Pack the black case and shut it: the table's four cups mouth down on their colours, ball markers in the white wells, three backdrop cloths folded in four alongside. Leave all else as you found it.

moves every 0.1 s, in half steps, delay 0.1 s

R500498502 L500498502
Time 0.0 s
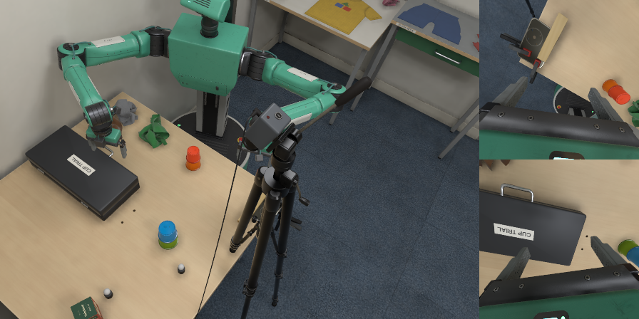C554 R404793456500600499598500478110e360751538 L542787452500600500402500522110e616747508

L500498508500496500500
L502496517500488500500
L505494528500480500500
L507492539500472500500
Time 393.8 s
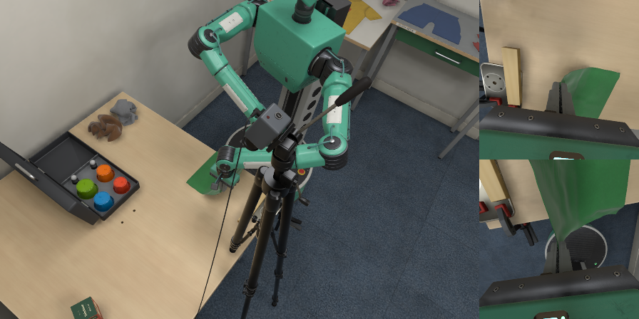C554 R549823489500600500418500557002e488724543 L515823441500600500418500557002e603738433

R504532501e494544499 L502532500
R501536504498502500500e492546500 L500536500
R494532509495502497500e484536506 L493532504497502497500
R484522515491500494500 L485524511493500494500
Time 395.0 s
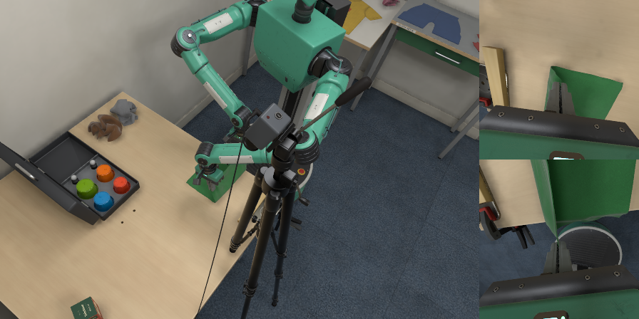C554 R537835498519597486420524556002e465737562 L503835448519597487420523556002e575743443

R469516525489500485500 L467514525489500485500e427510544
R469514525489500485500 L469514525489500485500
R469516525491500487500 L469514525489500487500
R469518525492500490500e472520545 L469516523490502489500
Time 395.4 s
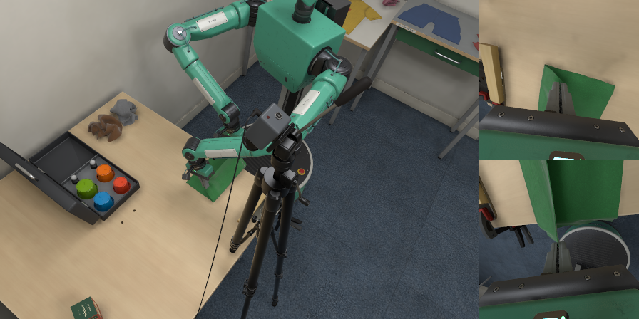C554 R530839503529593479424536553002e456742573 L496838453529594480423535554002e561746452

R469520523494500490500 L469518523494502492500
R469520523496500493500 L469518523494500492500
R469518523496500493500 L471520524494500492500
R471518524496500493500 L469520523494500492500
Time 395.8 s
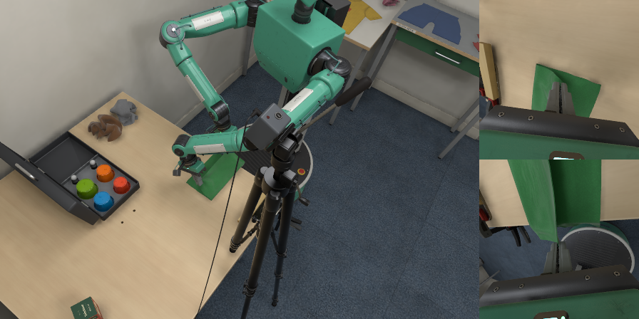C554 R523843507535590475426543552002e451746582 L489842458535590476426543552002e551751461

R471520524496500493500 L469518523493500494500
R472520522496500493500 L472518522495500495500
R475516518495500495500 L477516517495500495500
R482512516495500497500 L482512514497500495500
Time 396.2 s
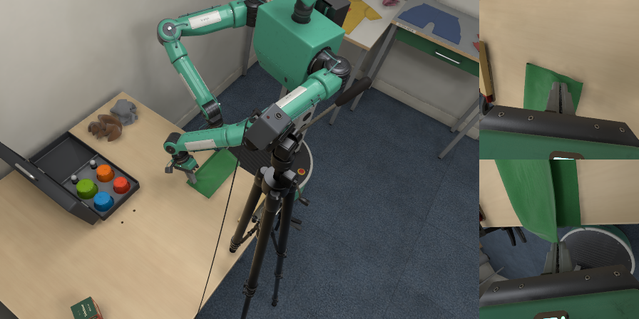C554 R517847512540587472428548550002e448750591 L483847462540588473428548550002e543757471

R492506508 L492504508
R499502504500500500500 L499500504
hold
hold
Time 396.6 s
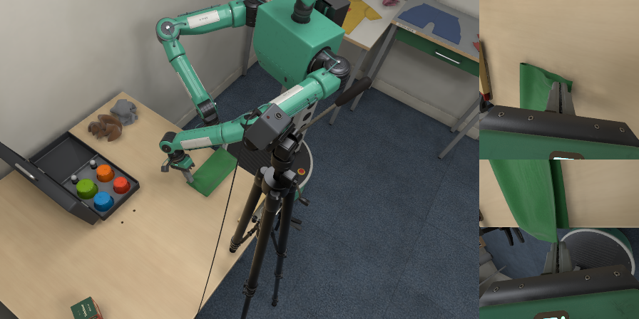C554 R515849513541587471429550549002e447751593 L481848464541587471429550550002e542758474

hold
hold
L504498499
hold
